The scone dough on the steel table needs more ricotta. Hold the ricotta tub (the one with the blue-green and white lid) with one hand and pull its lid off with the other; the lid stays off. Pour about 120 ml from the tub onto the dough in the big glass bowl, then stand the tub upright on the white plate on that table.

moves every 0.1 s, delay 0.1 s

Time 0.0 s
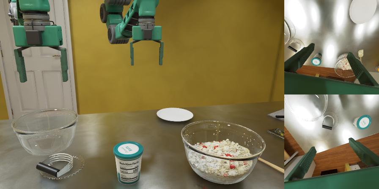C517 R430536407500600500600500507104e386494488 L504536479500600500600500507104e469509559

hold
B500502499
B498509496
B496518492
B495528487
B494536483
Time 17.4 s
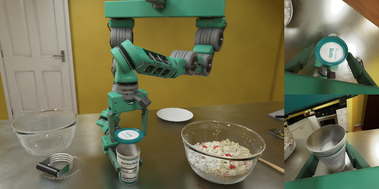C517 R491607406540525412409500459068e471589556 L490583412501600500409500458096e543535487

L539496523500487500500
L545498531500484500500
L544503536501482500500
L537511540501480499500
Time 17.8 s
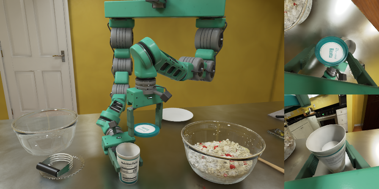C517 R491607405540525412409500459068e471589556 L504582421500600499418499443096e553543496

L529518542501478499500
L521525544501478499500
L517528545501478500500
L515530545501478500500
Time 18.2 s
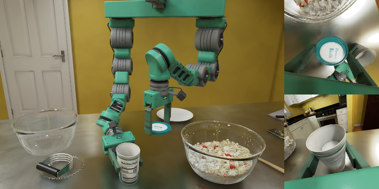C517 R491607405540525412409500459068e471589556 L515589437500600499437499422096e563554511

L514530545501478500500
L513530545501478499500
L513531545501478499500
L513533544501478499500
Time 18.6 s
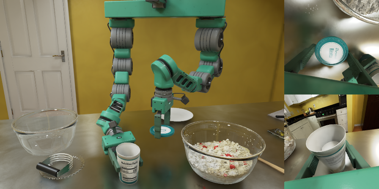C517 R491607405540525412409500459068e471589556 L520600454500600500462500408096e571565525

L512535541501480500500
L509537529500484500500e519519527
L505537515500488500500
L502530504
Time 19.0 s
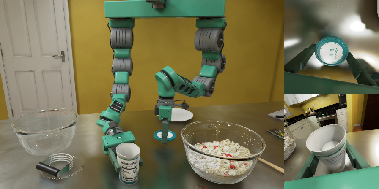C517 R491607406540525412409500459068e471589556 L524613467500600500486500401096e580575538

L500520501
R500500500 L499510500
L500504500500500500500
hold
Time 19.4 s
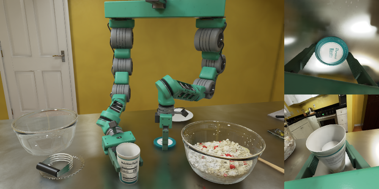C517 R491607406540525412409500459068e471590556 L524621468500600500489500401096e581578540

hold
L500500500500500500510
hold
hold
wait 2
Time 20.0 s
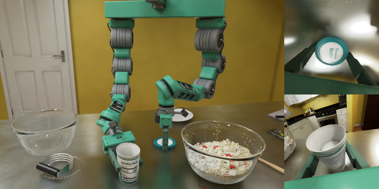C517 R491607406540525412409500459068e471590556 L524620468500600500489500401098e581578540

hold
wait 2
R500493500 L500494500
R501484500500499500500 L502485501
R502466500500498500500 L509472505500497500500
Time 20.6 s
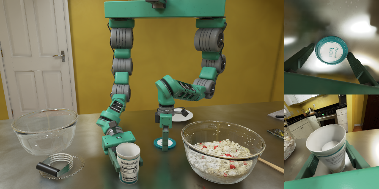C517 R491607406540526412409500459068e471590556 L524620468500600500489500401104e581578540

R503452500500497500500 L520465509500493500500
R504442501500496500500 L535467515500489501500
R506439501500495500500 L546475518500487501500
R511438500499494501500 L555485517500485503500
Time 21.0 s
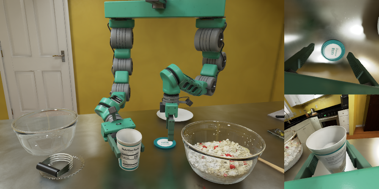C517 R492592406543526413410500456071e470588555 L531608471500600500497500400104e584574544

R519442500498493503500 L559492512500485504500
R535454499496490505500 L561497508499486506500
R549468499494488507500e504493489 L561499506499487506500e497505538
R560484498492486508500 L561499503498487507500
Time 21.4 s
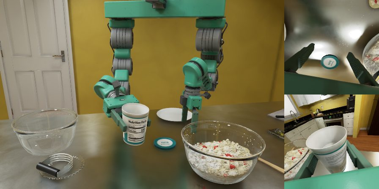C517 R499570406550525417415496448073e471583548 L552604476494600498516499401104e590573559

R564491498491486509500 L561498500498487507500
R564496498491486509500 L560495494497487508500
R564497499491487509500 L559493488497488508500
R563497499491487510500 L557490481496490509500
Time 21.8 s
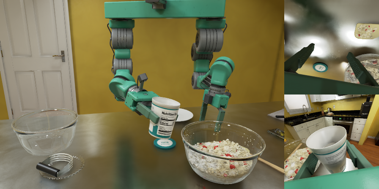C517 R523566405562523425427480434073e475580543 L575603477484599494533499405104e583574569

R562496499490487510500 L555487476495491510500
R555497499488487511500 L553484471494492510500
R547500500486488511500 L551482468494493511500
R537500501485490511500 L550482467494493511500
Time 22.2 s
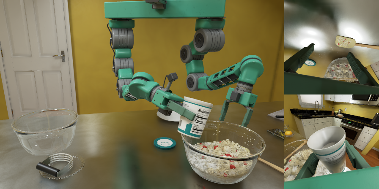C517 R546565405571523433443462427068e481577536 L596598468472595485544499410104e578574557

R531500501484491510500 L549482467494493511500
R527500502484492510500 L548482468494494510500e528490461
R523501501483493510500 L543483470494494509500e528488467
R519500502483494510500 L534487477495495507500
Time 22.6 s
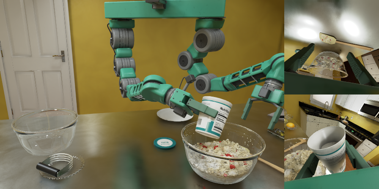C517 R559565406576520438459440431068e485575533 L615591456460588476552500414104e587571541

R515502501483495510500 L523493485497496504500
R509501502484497509500 L510497493
R506500501484498508500 L503499496
R503499502484499508500 L500500499500500500500
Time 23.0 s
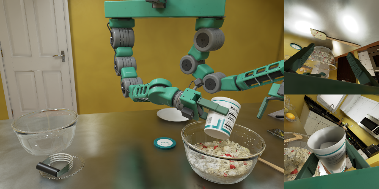C517 R565566406578516439472422444068e487575533 L625588449455584470556500417104e594568533

R501499501485500507500
R500499501488500506500
R500500500492500504500
R500499500495500502500
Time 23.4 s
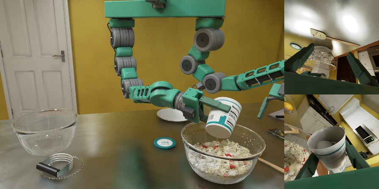C517 R566566407577512437481410460068e487577534 L625588449455584470556500417104e594568533

hold
hold
hold
hold
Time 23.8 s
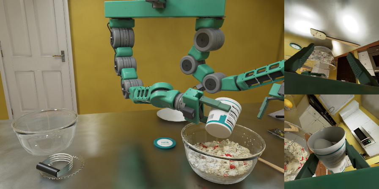C517 R566566407576510436482408464068e487577535 L625588449455584470556500417104e594568533

hold
hold
hold
hold
